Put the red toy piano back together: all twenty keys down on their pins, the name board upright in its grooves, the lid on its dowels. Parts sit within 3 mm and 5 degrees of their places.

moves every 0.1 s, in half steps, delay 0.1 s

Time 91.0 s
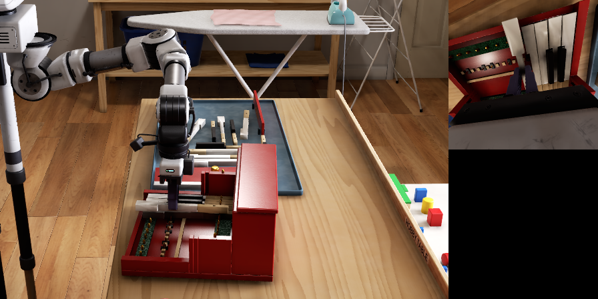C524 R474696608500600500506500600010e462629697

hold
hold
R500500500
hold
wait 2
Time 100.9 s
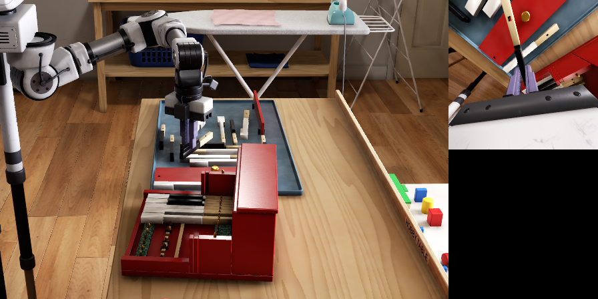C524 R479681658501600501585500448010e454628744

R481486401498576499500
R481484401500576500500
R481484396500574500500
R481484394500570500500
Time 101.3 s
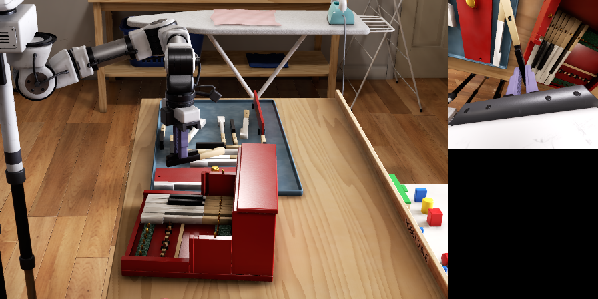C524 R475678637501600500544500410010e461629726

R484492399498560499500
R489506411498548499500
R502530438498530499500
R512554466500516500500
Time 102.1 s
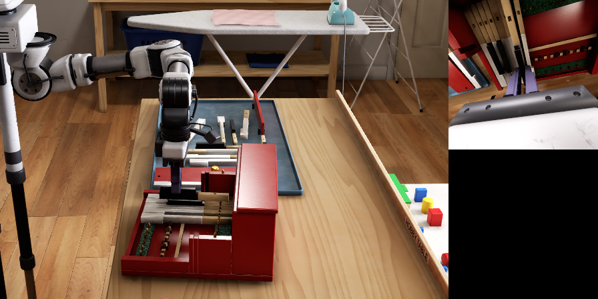C524 R475689611500600500494500400010e464637701

R506516502
hold
hold
hold
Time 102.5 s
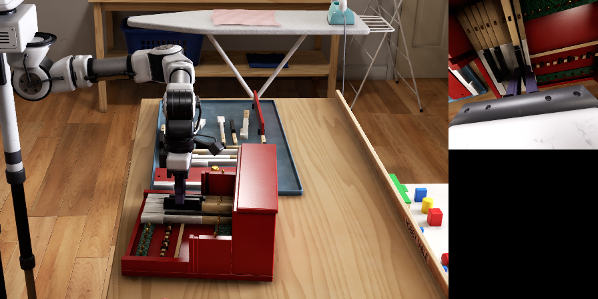C524 R477694611501600500494500400010e465639701

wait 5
R500502500
R502506499501502498500
R504510499
R502512499
R502512501
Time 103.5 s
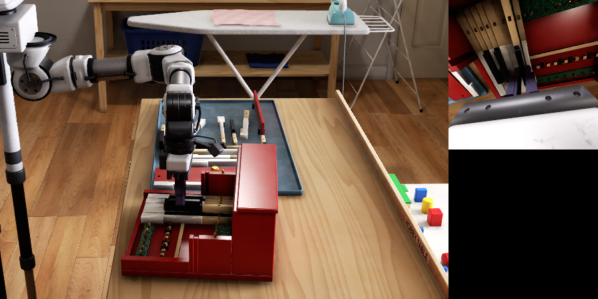C524 R477695611501600500494500400010e465640701

R500512500
R500512500
R500512500
R500512500
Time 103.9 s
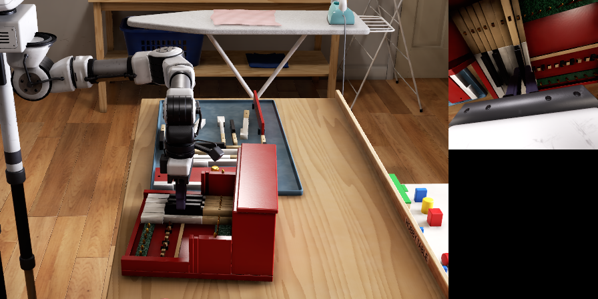C524 R477697611501600500494500400010e465641701

R500512500
R500512500
R500510500
hold
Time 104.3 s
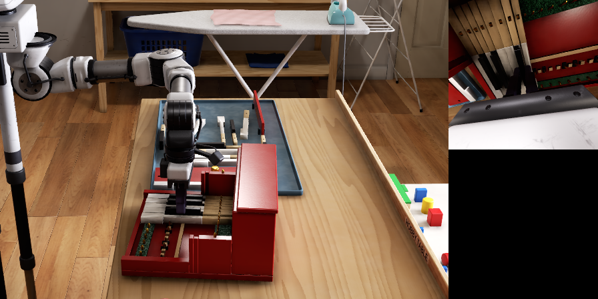C524 R477700611501600500494500400010e465642701

hold
R500500500500500500510
R500500500500500500504
hold
hold
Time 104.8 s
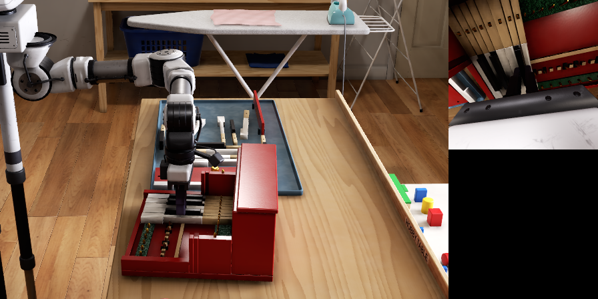C524 R477701611501600500494500400010e465643701

hold
hold
hold
R500492500
R500478500
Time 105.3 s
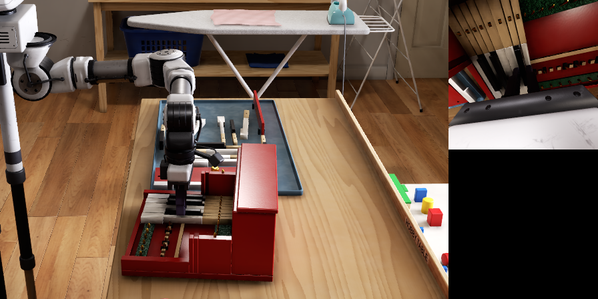C524 R477701611501600500494500400014e465643701

R499468512
R499466531
R499474560500496500500
R499488587500490500500
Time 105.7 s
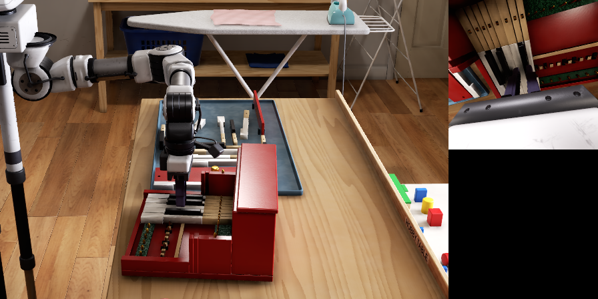C524 R477695614501600500494500400014e465640704

R499498608500480500500
R499502616499468502500e484506612
R499504616501458502500
R499506616501452502500
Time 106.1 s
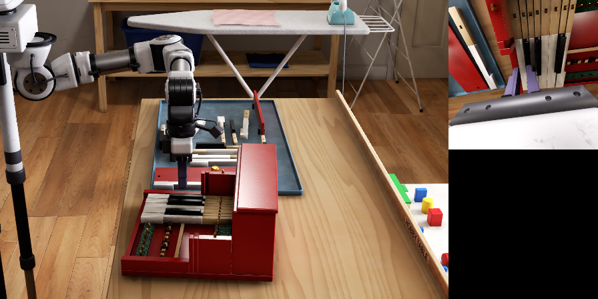C524 R477694634502600500508499400014e463639725

R501506617502446501500
R503504618500442500500
R505504616500440500500
R508506615500440500500
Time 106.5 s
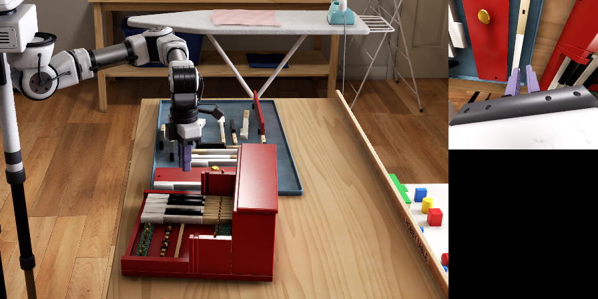C524 R477695659501600500545499411014e455639747

R512506614501438502500
R516506615501436502500
R518506616500438500500
R520504614500440500500
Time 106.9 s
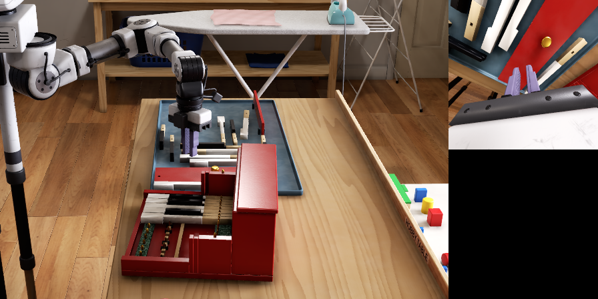C524 R480696683500600500580500439014e442638766

R525504614500444500500
R527506614502446501500
R529506613502452501500e446510540
R532504612500458500500e453508532
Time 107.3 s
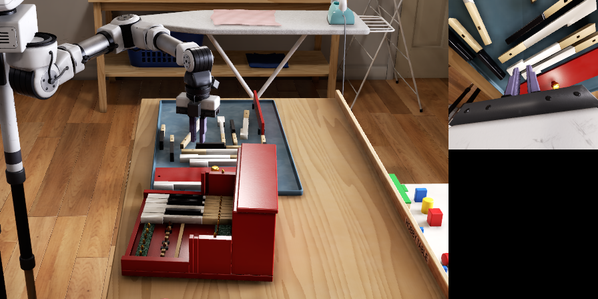C524 R485697707500600500597500477014e428638778

R534504610500466500500e456508529
R536506611500478500500
R536506611500490500500
R537508609
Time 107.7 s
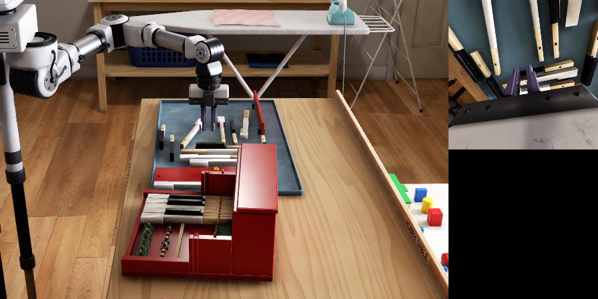C524 R492698731500600500600500502014e419640785

R533508601
R528512590
R522514567
R513516539
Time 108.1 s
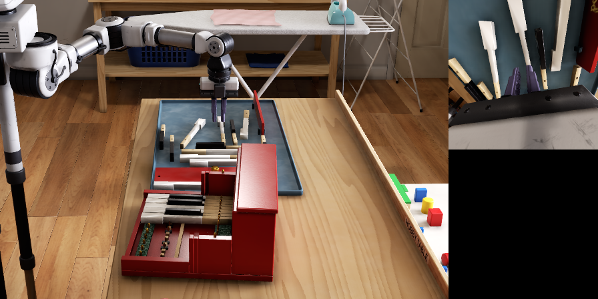C524 R499700752500600500600500503014e415642787

R508512517
hold
hold
hold
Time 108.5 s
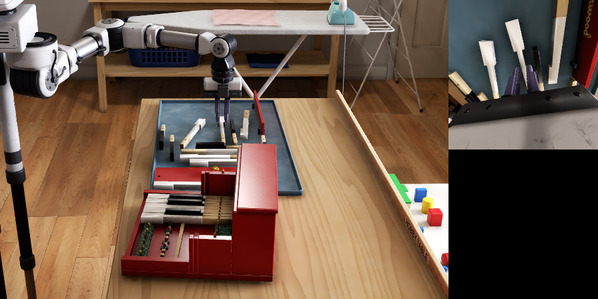C524 R501702758500600500600500503014e415644787

hold
R500508500
R500518500
R500526500
R500528500502500501500
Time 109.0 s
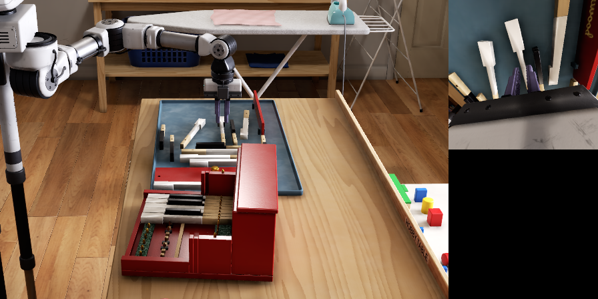C524 R501704758500600500600500503014e415644787

R500522500
R500514500
R500508500
hold
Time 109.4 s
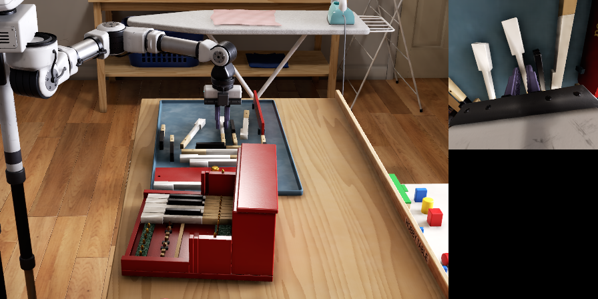C524 R501708758500600501600500503014e415646787

hold
R500500500500500500492
hold
hold
hold
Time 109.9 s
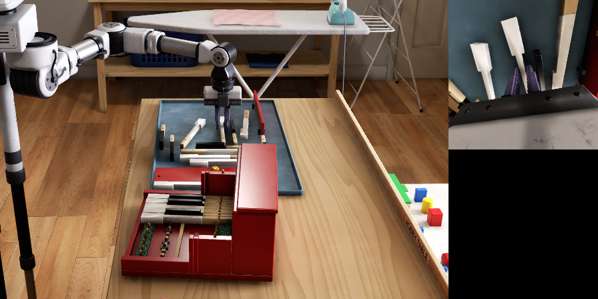C524 R501709758500600501600500503010e415647787

hold
hold
R500486500
R499470498
R496450486
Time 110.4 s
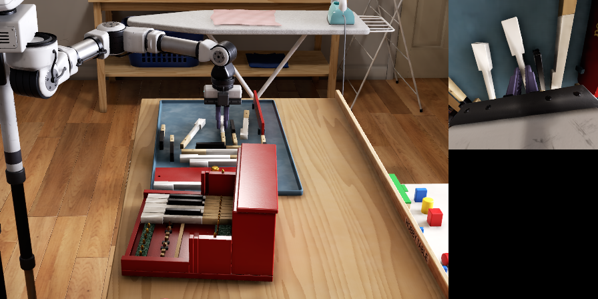C524 R501707758500600501600500503010e415646787

R493436467
R490436436
R484446412
R480458398
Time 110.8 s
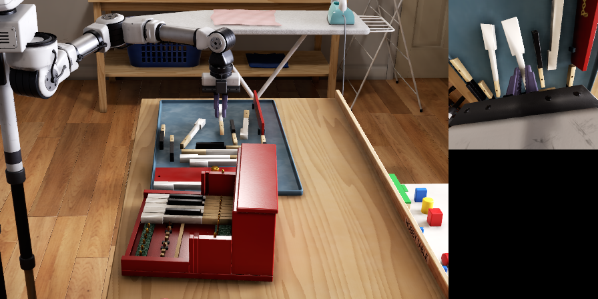C524 R499695748500600501600500503010e416640786

R477464393
R478468391
R478468391
R478470391
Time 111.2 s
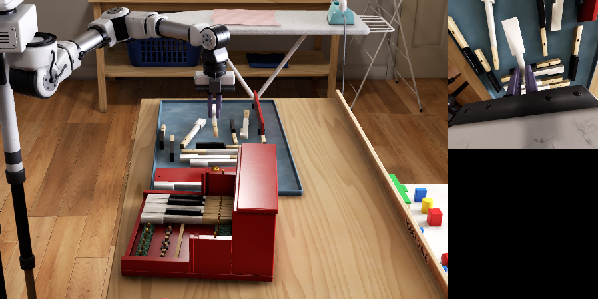C524 R494687726500600501600500503010e422634782

R478470391
R479472389
R479474389500498500500
R479476389500488500500
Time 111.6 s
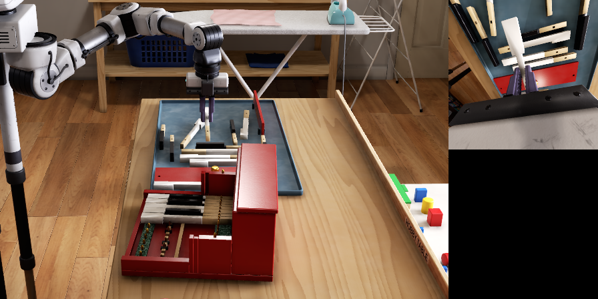C524 R489681703500600501600500503010e431629774

R479480389498478499500
R479482389498466499500
R479484389500456500500e545474432
R477488389500448500500e547480424
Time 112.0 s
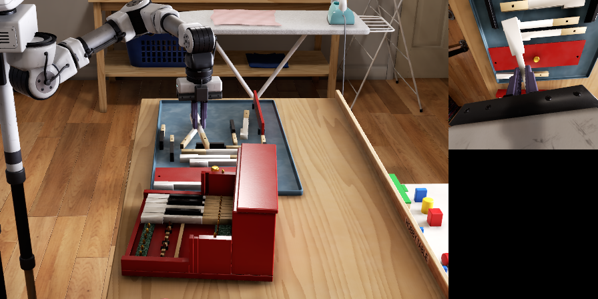C524 R485677680500600501597499522010e441623761

R477490387500444500500e552504424
R477492387498440499500e547502418
R477496387498438499500e540494414
R479498389500436500500e539502409
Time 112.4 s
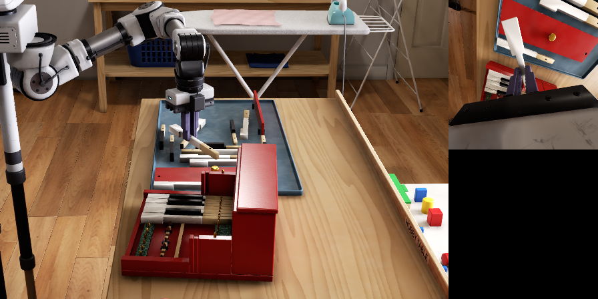C524 R480675656500600500580499560010e451621744

R477502389500436500500e535504404
R477504387500436500500e525496401
R477502387499438498500
R477502387499444498500e516504396
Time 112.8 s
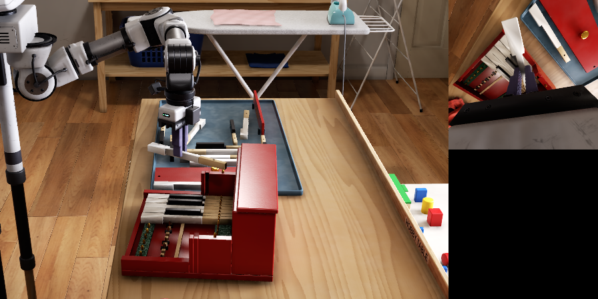C524 R475676632500600501545499589010e458620724

R479504389500450500500e516522396
R483512397500458500500e509522400
R488522407501466498500
R499538433498480499500
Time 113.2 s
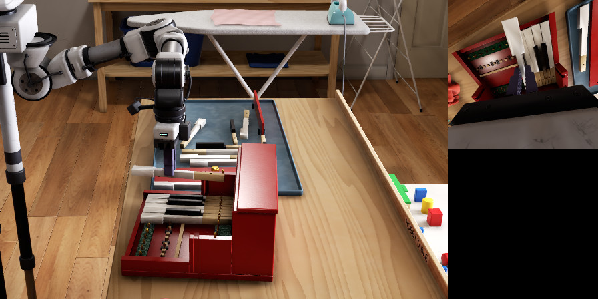C524 R471677610501600501512499599010e461623702

R511558462498492499500
R521572485
R523572494
R519556499
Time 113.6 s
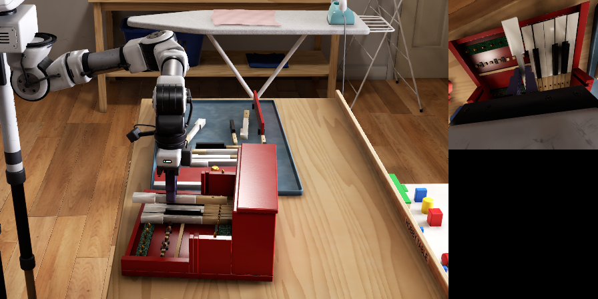C524 R473690602501600500506500600010e461628692

R512536501
R506516502
hold
hold
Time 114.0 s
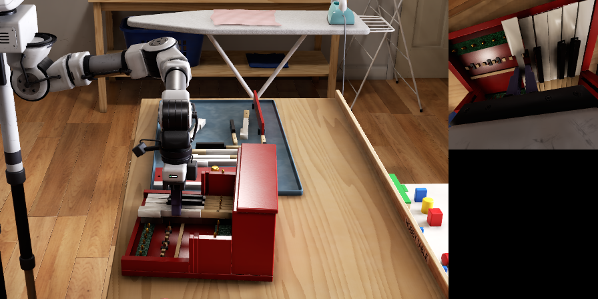C524 R475696602501600500506500600010e463633692

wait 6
R500502500
R502506499
R502510499
R502512501
R500512500
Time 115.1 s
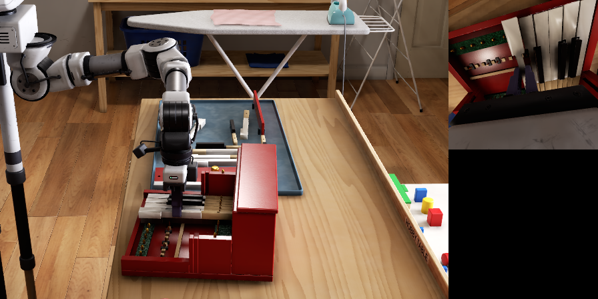C524 R475697602501600500506500600010e463633692

R500512500
R500512500
R500512500
R500510500
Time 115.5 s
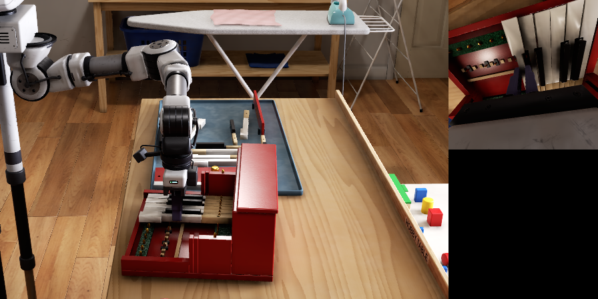C524 R475700602501600500506500600010e463634692

R500510500
R500512500
R500512500
R500508500
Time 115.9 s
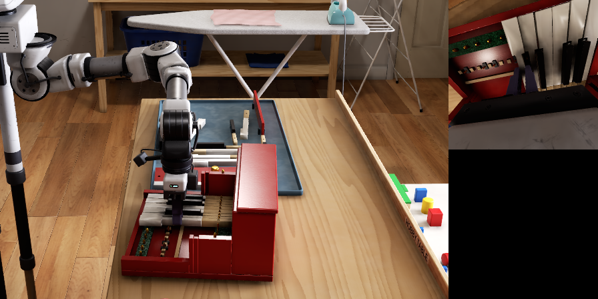C524 R475702602501600500506500600010e463636692

R500504500
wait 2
R500500500500500500510
R500500500500500500508
hold
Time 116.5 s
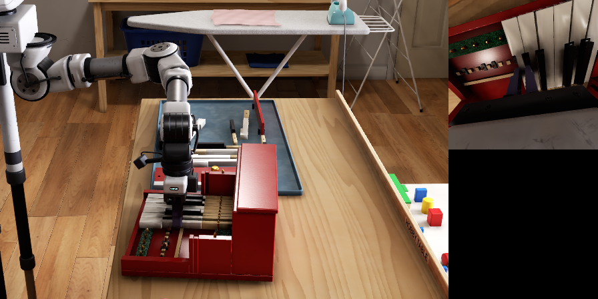C524 R475704602501600500506500600010e463636692

hold
hold
R500492500
R500480500
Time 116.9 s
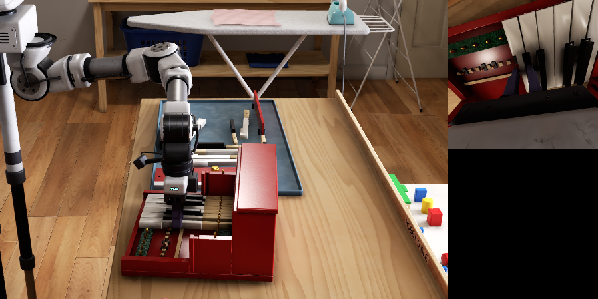C524 R475704602501600500506500600018e463636692

R499466510
R501456525500500500497
R504460556500502500500
R506476585500506500500
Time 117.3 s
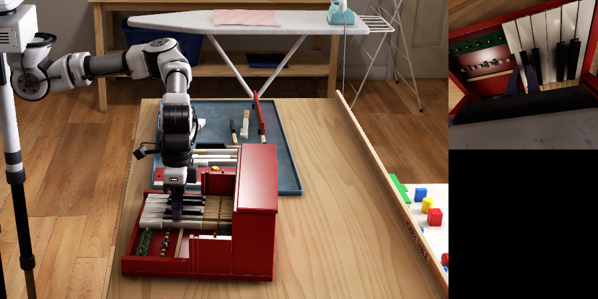C524 R475697604501600500506500600015e463633694

R506490606500516500500
R506500612500524500500
R506504614499532502500
R506504614499538502500
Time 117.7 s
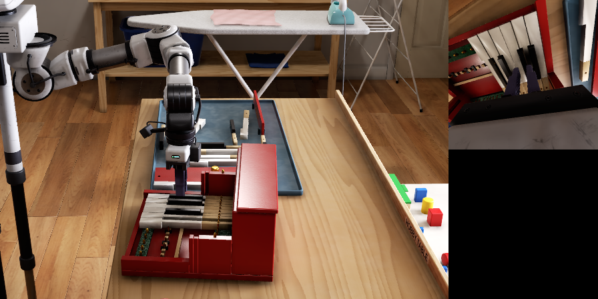C524 R477694625501600500517500599015e463630714

R507504617502542501500
R508504615502544501500
R510504615502546501500e464516602
R512504614500548500500
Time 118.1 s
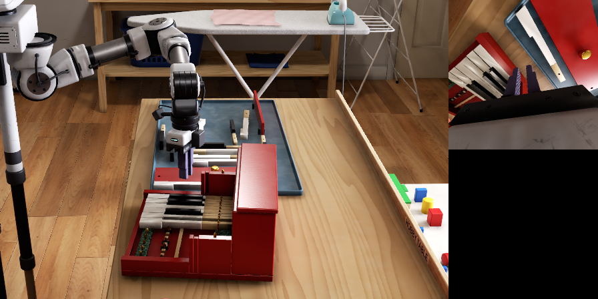C524 R478695649501600499545500589015e457630737

R516504613500550500500
R518504614502552501500
R521504613502552501500
R523504613500550500500
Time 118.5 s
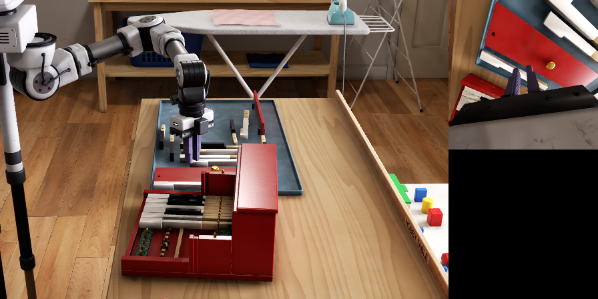C524 R482696673501600500574500568015e447634757

R527504612500548500500
R530504611502546501500
R532504610502544501500
R532504610500542500500
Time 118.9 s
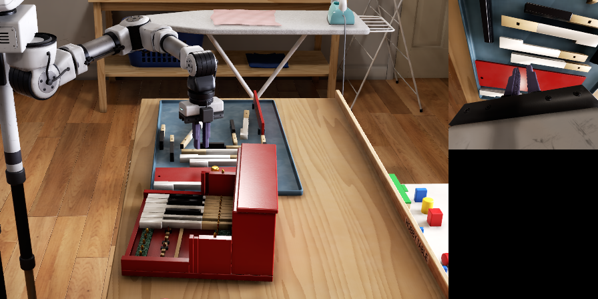C524 R487697696501600500592500538015e436638772

R536504611500538500500
R539504609500532500500
R539504608500524500500
R539504608
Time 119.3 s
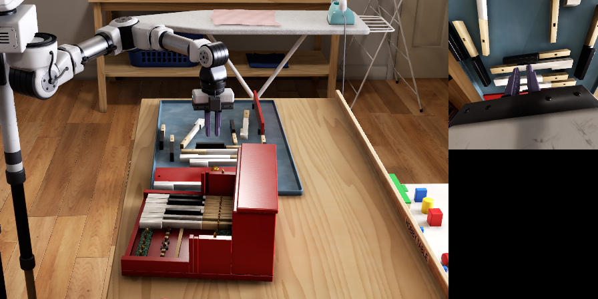C524 R495697719500600499599500512015e427641780

R539504608502506501500
R540504606
R538508599
R533512587501498498500
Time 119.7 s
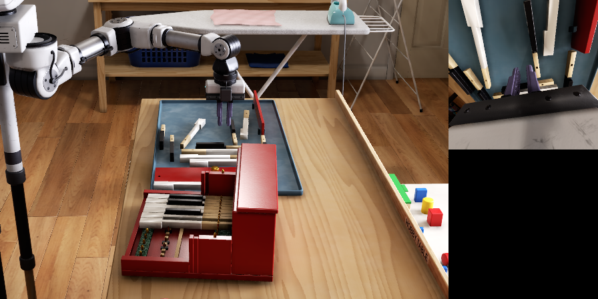C524 R504698742499600500600501505015e423642782

R523514563
R514514537
R508510517
R503506505
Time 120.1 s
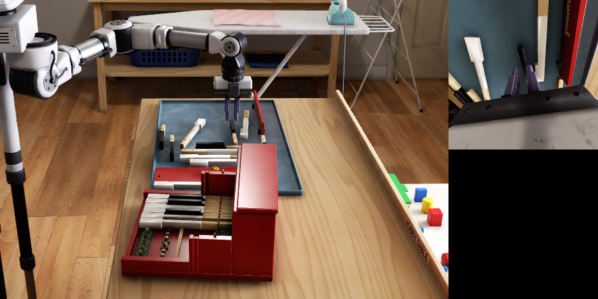C524 R509701756500600500600500506015e422644783

hold
hold
hold
R501504498
R501512498
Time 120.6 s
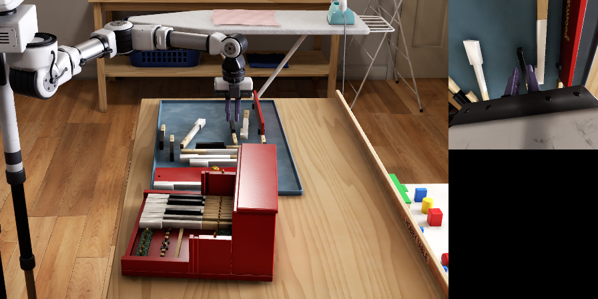C524 R509702757500600500600500506015e422644783

R500520500
R500520500
R500516500
R500510500
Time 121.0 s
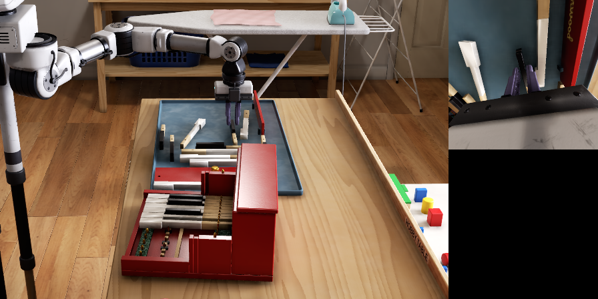C524 R509705757500600500600500506015e422646783

R500506500
hold
R500500500500500500492
hold
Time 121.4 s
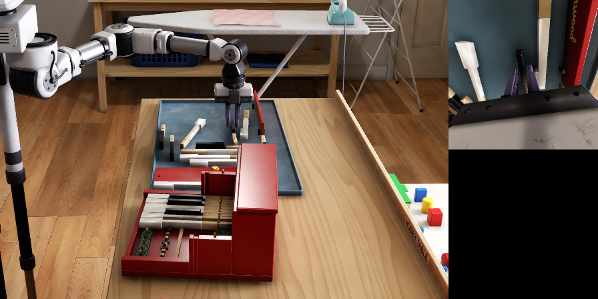C524 R509706757500600500600500506015e422647783

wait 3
R500500500500500500496
hold
hold
R500486500
R499470498
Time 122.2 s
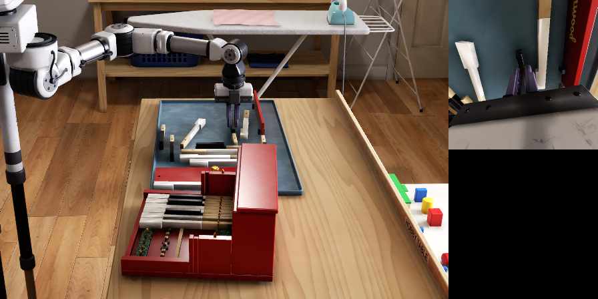C524 R509706757500600500600500506010e422647783

R491452483
R480442461
R471440435500496500500
R460444415500490500500e499474498
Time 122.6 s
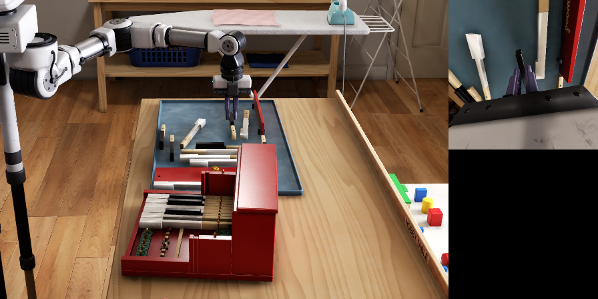C524 R507697753501600500600499506010e421642783

R457448406500482500500
R456450403499476502500
R454452403499470502500
R454454401499464502500
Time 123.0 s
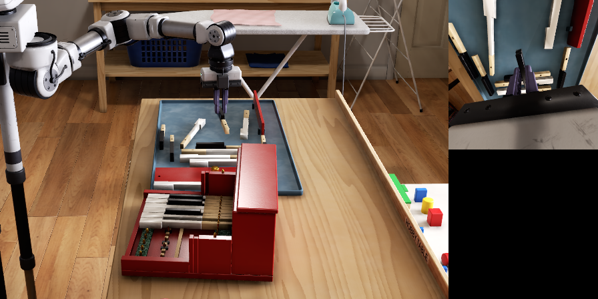C524 R498686734501600501598499518010e421635782

R454454401498460499500
R457456400498458499500
R457460398498456501500
R458466396499456502500
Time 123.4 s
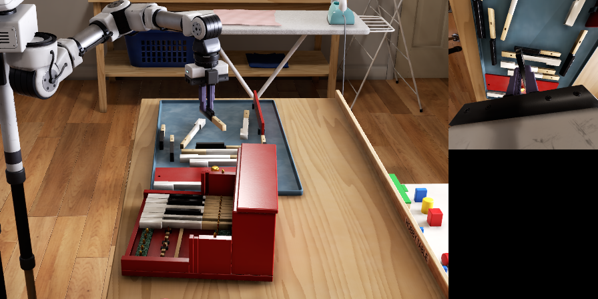C524 R489677713501600500590499544010e425627778

R458472394500454500500
R459476392500452500500e541474452
R461484391498452499500e551494448
R464492389498454499500e559506442
